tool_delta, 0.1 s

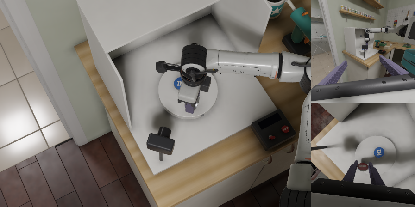R 76 1382 585, 3 100 -1, 32 0 95, 42. L -170 1230 45, 32 18 93, 94 -15 -30, 128. Camera 2315, -2 92 39, 100 2 0

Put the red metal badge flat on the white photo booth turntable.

R500504498500517509490 L500500500
